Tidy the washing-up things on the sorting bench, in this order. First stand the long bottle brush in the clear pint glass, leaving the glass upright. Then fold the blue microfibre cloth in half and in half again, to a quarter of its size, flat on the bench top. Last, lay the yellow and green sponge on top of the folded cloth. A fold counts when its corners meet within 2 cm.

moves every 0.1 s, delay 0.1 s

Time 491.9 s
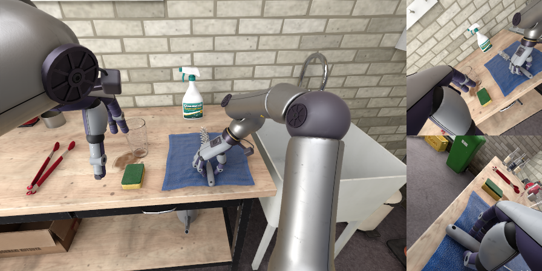C535 R507636380499600505401500489028t517531635i524574637m505576637r486578634 L457559322500600500510500401106t517512636i528385637m506384638r482384634

Rt499495501i500504500
Rt499495501i500504500
Ri500503501m500501500r500499500
R500500500t500502501i500498501m500495500r501494500
R500499500
R500499500t500504500i500495500r501494500
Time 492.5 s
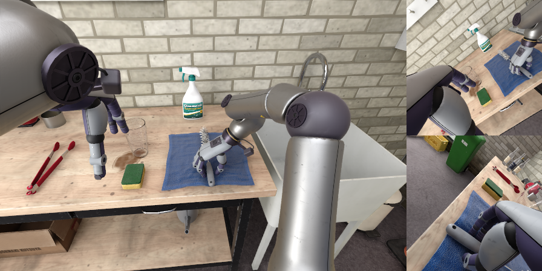C535 R507636380499600505401500489033t517527637i525576638m506576638r486577634 L457559322500600500510500401106t517512636i528385637m506384638r482384634

Rt500505500i499494500m500495500r501494500
Rt500505500i499494500m500495500r501494500
Rt500505500i499495500m500495500r501494500
Rt500501500i499494500m500495500r501494500
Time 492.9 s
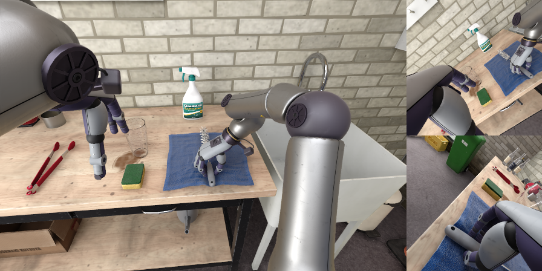C535 R507636380499600505401500489022t517532637i524570638m506570638r487569634 L457559322500600500510500401106t517512636i528385637m505384638r482384634

Rt500507498i500496499m500498499r500498499
Rt501518495i499490497m500495498r500496498
Rt502528491i499485495m500493497r500495498
Rt503530490i499484494m500492497r500496499
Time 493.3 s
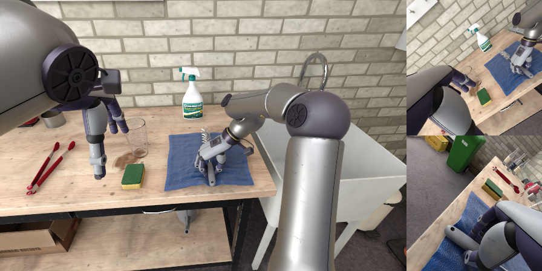C535 R507636380499600505401500489019t517532637i524568638m506567638r487566634 L457559322500600500510500401106t517512636i528385637m506384638r482384634

hold
R500496500i499484494m500492497r500496498
R500491500i499483494
R500482500
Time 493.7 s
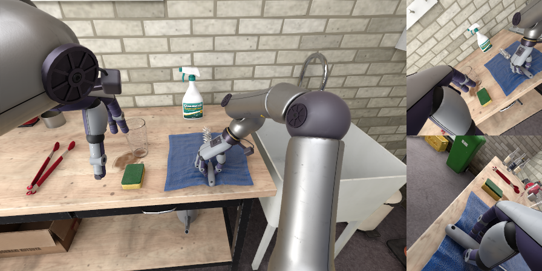C535 R507635380499600505401500489017t517534637i524568638m505567638r487565634 L457559322500600500510500401106t517512636i528385637m506384638r482384634

R500473500
R500469500
R500470500
R500476499
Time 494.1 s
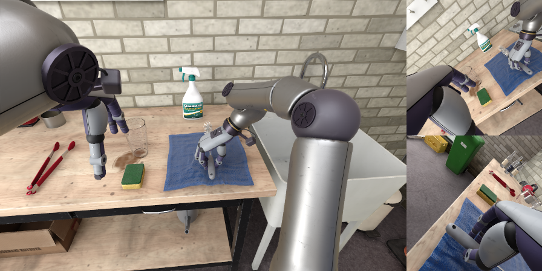C535 R507625380499600505401500489017t518534637i524568638m505567638r487565633 L457559322500600500510500401106t517512636i528385637m506384638r482384634

R500484500
R500492500
R500497500
hold
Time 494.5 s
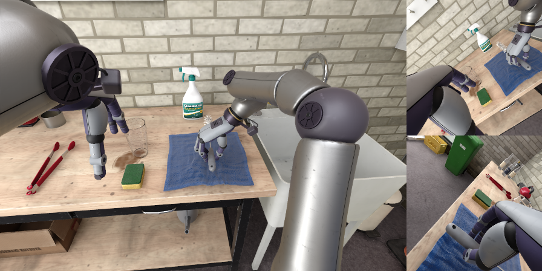C535 R507617380499600505401500489017t518534637i524568638m506567638r487565633 L457559322500600500510500401106t517512636i528385637m506384638r482384634

hold
R497495499500501501500
R493489497498502502500
R488479495496503504500
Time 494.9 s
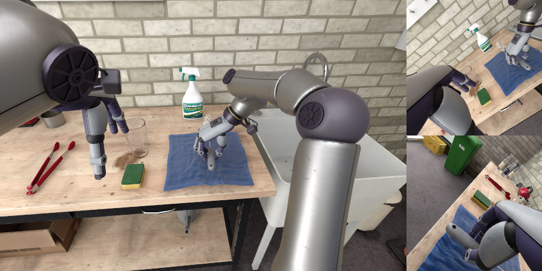C535 R506616380498600504400499490017t518534637i524568638m506567638r487565633 L457559322500600500510500401106t517512636i528385637m506384638r482384634

R483470494495504505500
R479462492493506507500
R477458491492507509500
R476456491491508510500
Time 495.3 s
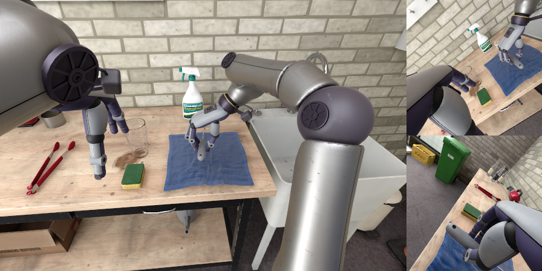C535 R498601376490599495401490499017t518534637i524568638m506567638r487564633 L457559322500600500510500401106t517512636i528385637m506384638r482384634

R476456493490509510500
R475455494489509511500
R476455496489509511500
R476456498488510512500
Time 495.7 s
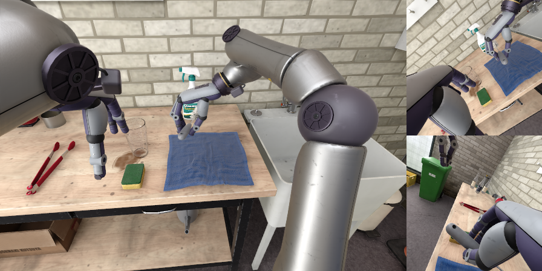C535 R486581373473595483404476514017t518534637i524568638m505567638r487564633 L457559322500600500510500401106t517512636i528385637m505384638r482384634

R475457500488510513500
R474457502487511513500
R473458505486511514500
R472461508486512514500
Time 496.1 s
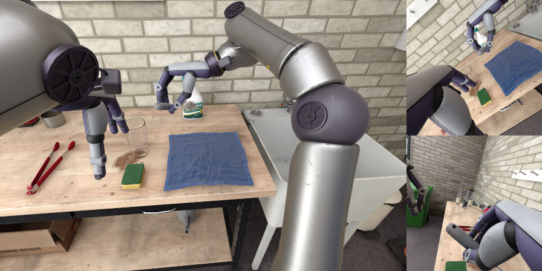C535 R474561372453583471414464535017t518534637i524568638m506567638r487564633 L457559322500600500510500401106t517512636i528385637m506384638r482384634

R471463511486513514500r500498499
R470466514486512515500
R469469517486512516500
R468474518486513515500
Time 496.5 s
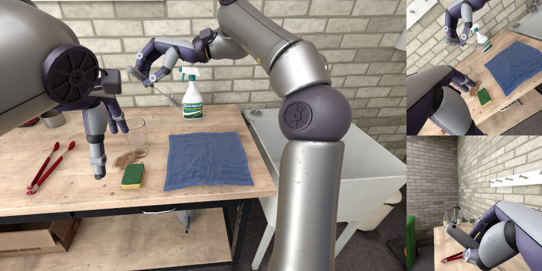C535 R460545377431564465431458559017t518534637i524568638m506567638r487565633 L457559322500600500510500401106t517512636i528385637m505384638r482384634

R468477519486513515500
R466482522485513515500
R466485522486513514500
R468489520487512513500
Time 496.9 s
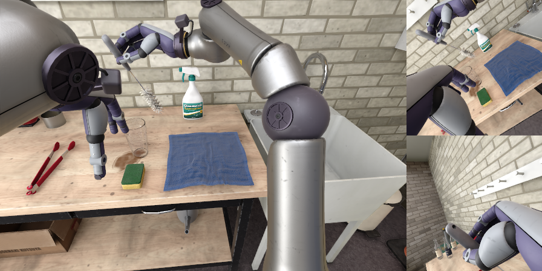C535 R445534386414539468453461579017t518534637i524568638m505567638r487565633 L457559322500600500510500401106t517512636i528385637m506384638r482384634

R473493517489510511500
R480496513493507508500
R487498508496505505500
R495499503498503503500
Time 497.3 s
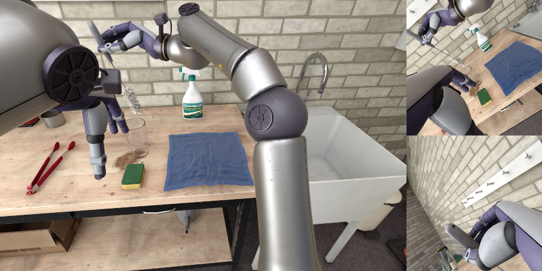C535 R434531393406522475469468589017t518534637i524568638m506567638r487565633 L457559322500600500510500401106t517512636i528385637m505384638r482384634

R499500501
hold
R500500500
R500500500
R498503501499500499500
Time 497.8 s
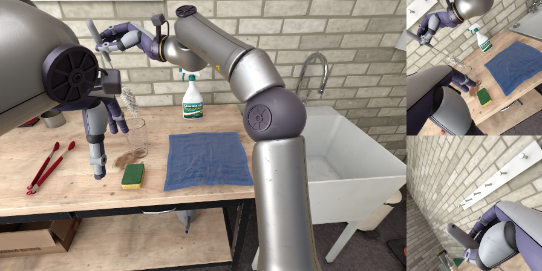C535 R433530394405520477471468590017t518534637i524568638m506567638r487565633 L457559322500600500510500401106t517512636i528385637m505384638r482384634

R495508504497500499500
R492514508496501499500
R491521512495501499500
R492526514493501499500
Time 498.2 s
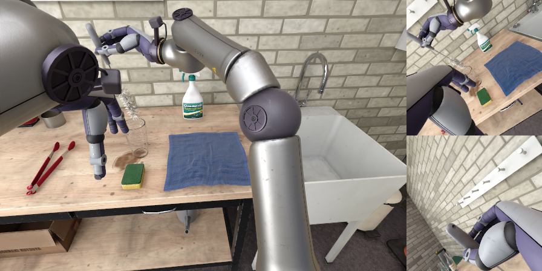C535 R431534395405520476471472592017t518534637i524568638m505567638r487565633 L457559322500600500510500401106t517512636i528385637m506384638r482384634

R494529515493501498500
R496531515493501498500
R497532516493501498500
R498531516494501498500
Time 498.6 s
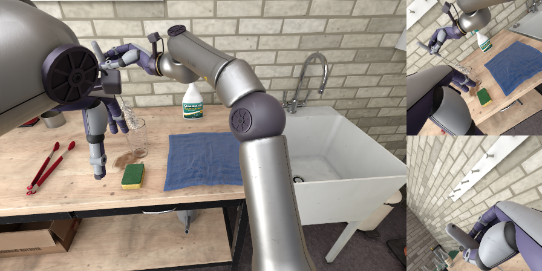C535 R428546402405520475472483594017t518534637i524568638m505567638r487565633 L457559322500600500510500401106t517512636i528385637m505384638r482384634

R498531514494501498500
R498529511494501499500
R498526508496501499500
R498522506498501499500
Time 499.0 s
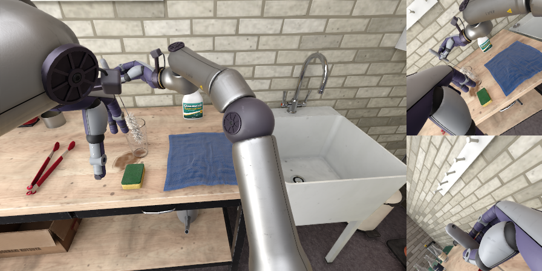C535 R427560408405520475473492596017t518534637i524568638m506567638r487565633 L457559322500600500510500401106t517512636i528385637m505384638r482384634

R499519503
R499516501
R499514500
R499511500
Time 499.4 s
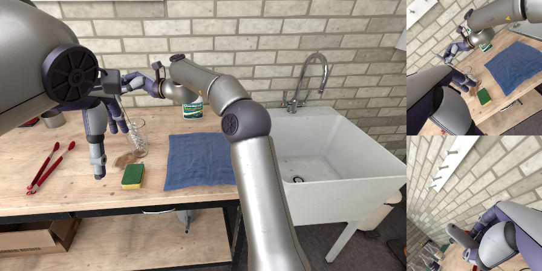C535 R426569409405520475474494596017t518534637i524568638m506567638r487565633 L457559322500600500510500401106t517512636i528385637m505384638r482384634

R499507500499500500500t501528490m500491496r500499500
R500503500
hold
hold
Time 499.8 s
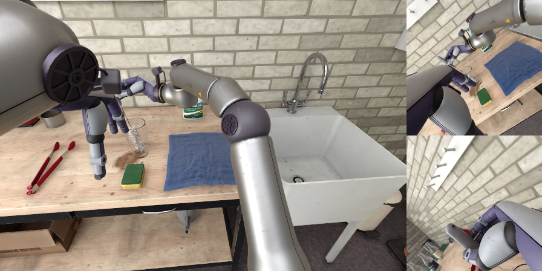C535 R426572409405520475474495596017t518534637i524568638m506567638r487565633 L457559322500600500510500401106t517512636i528385637m506384638r482384634

hold
hold
hold
Rt500521493i499487496m500494497
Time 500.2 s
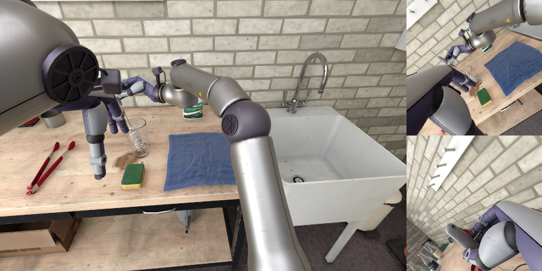C535 R426572409405520475474495596017t518534637i524568638m505567638r487565633 L457559322500600500510500401106t517512636i528385637m505384638r482384634

R499499500t500507498i500495499m500498499r500499500
Rt500499500i500501500m500501500r500501500
Rt500499500i500501500m500501500r500502500
Rt500499500i500502500m500502500r500503500
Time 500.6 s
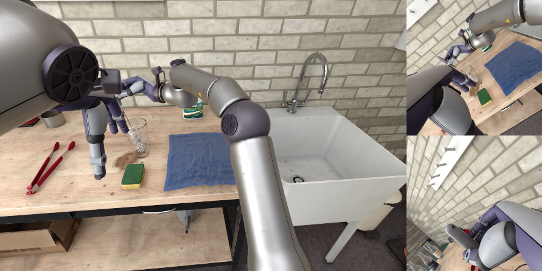C535 R426572409405520475474495596019t518533637i524569639m506568638r487565634 L457559322500600500510500401106t517512636i528385637m506384638r482384634

Rt500498500i500502500m500502500r500503500
Rt500495499i501505499m500506499r499507500
Rt499491499i501509499m500510499r499510500
Rt499489499i501512499m500513499r499514500
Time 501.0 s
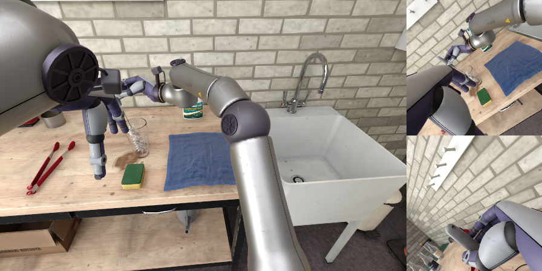C535 R426572409405520475474495596025t518530637i524572639m506571638r487570634 L457559322500600500510500401106t517512636i528385637m506384638r482384634

Rm500510500r499511500
hold
R501500500t500501500i500499500m500499500r500501500 Lt500499501i500502501m500502500r500502500
R504500501m500498500r500499500 L501502502t500493501i499507501m500507500r501507500
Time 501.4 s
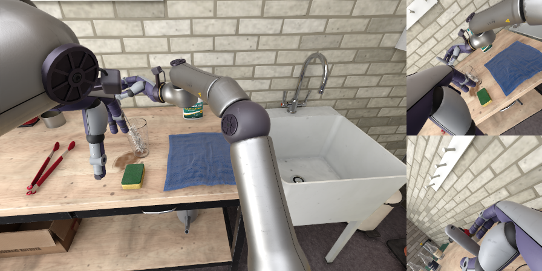C535 R426572409405520475474495596048t517520636i525584638m505584638r485584634 L457559322500600500510500401106t517512636i528385637m506384638r482384634

R508499503r500498500 L501505504t500488501i499512501m500512500r501512500
R515497504 L502510507t500486501i499512500m500512500r501512500
R522496505500500499500 L504515511t500488500i499510499m500512500r501512500
R529498502501500496500 L505520514t500489500i499510500m500512500r501512500
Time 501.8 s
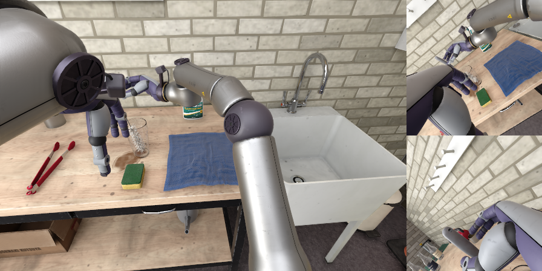C535 R430571410405520475474495596044t517521636i525582638m505582637r485582634 L458562324500600500510500401088t517501637i527397639m506395638r483395634

R534501497501501493500 L505523516t500488500i499511500m500512500r501512500
R538505489501502489500 L506524517t500488500i499512500m500512500r501512500
R538511483501503485500 L506523518t500490500i499511500m500512500r501512500
R538514477501504483500 L506524517t500491500i499512500m500512500r501512500
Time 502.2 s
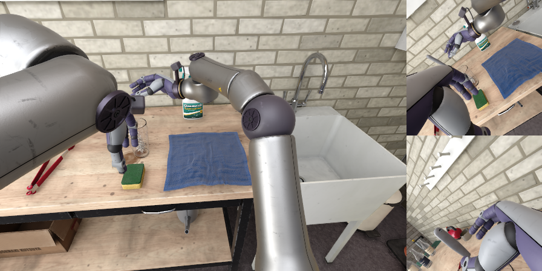C535 R444572409407530477475496597044t517522636i525582638m505582637r485582634 L460571330500600499510499401060t517486637i526410638m506410638r485410634

R538516476501504481500 L506524517t500491500i500505500m500505500r500505500
R539517477501503481500 L506524517t500498500i499506500m500505500r500505500
R540519479501503481500 L506524518t500497500
R540521481501504481500 L506524517m500502500
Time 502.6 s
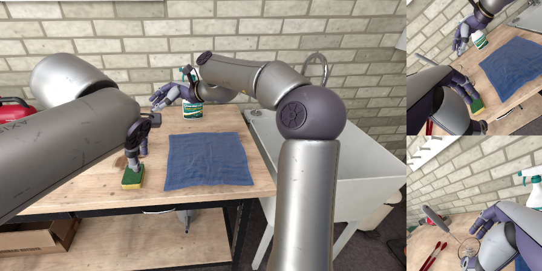C535 R462580400417553483480500598044t517522636i525582638m506582637r485582634 L463582338500600499510499401040t517477637i525420638m506420638r486420634

R539522484501504482500 L506524517t500491498i500505499m500503499
R539523486501503482500 L506524517t500499500i500501500m500501500
R540524487501503482500 L506524517t500499500
R540524487502503482500 L506524517t500502500i500498500
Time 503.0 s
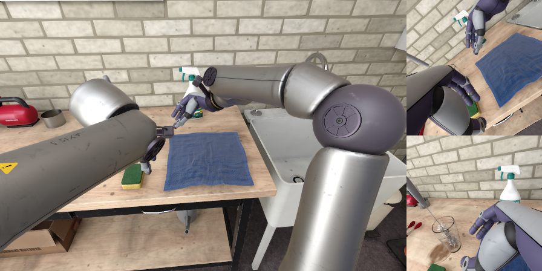C535 R481590393434574489486503599044t517522636i525582638m505582637r485582634 L465593346500600499510499401031t517472636i525425638m506423637r486422634

R540524487501503482500 L506524518t500501500
R539523487501504483500 L505523517
R540524487501504483500 L506523517
R540525487502503482500 L506524517
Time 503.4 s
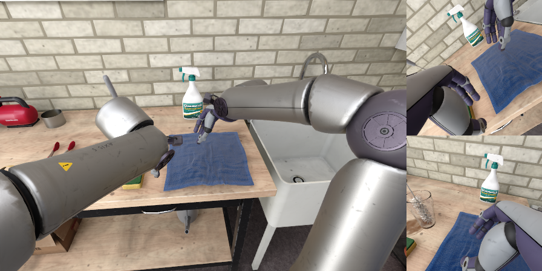C535 R499601387454589493492504600044t517522636i525582638m505582637r485582634 L467603354500600499510499401035t517474637i525423638m506423638r486422634

R540525488502503482500 L506524517
R538524487501503483500 L505523515
R539524487501504484500 L505524514
R536525488501503485500 L504523512501501500500
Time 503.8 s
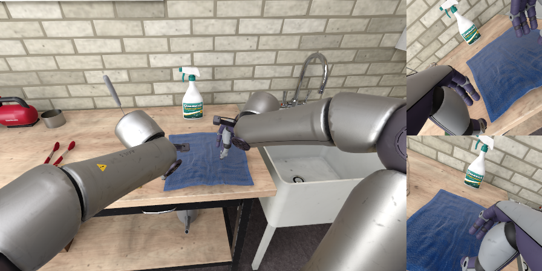C535 R518612382478598497498503600044t517522636i525582638m505582637r485582634 L470614361500600499510499401035t517474637i525423638m506423638r486422634

R533526489501502486500 L504522510
R529524490501502489500 L502521508500500500500
R523522491501502492500 L502518507
R516516494501501495500 L502513505
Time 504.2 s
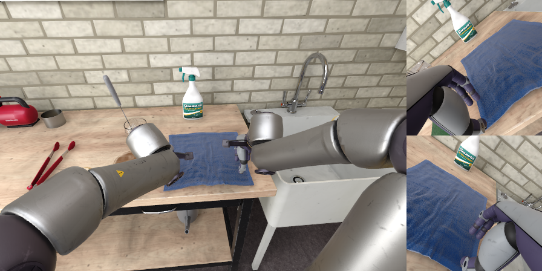C535 R534624377498600499502501600044t517522636i525582638m505582637r485582634 L471624366500600500510500400035t517474637i525423638m505423638r486422634

R510510496500500497500 L501508503
R505505498500500498500 L500504501
R501502500
L500500500
